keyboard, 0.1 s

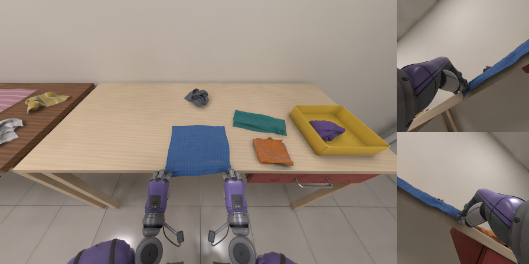R 104 486 220, 0 51 86, 0 -86 51, 0, tips 13 43 124, 23 46 124, 3 50 126, -13 47 121. L -117 485 219, 0 50 87, 0 87 -50, 0, tips 14 -47 124, 24 -45 124, 5 -49 127, -13 -47 122. Base. Head 0 48. Camera 1291, 0 74 67, 100 0 0

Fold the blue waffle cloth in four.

R> s2 i1 thumb -1 -1 1 L> s2 thumb 0 2 1 index 0 -1 1
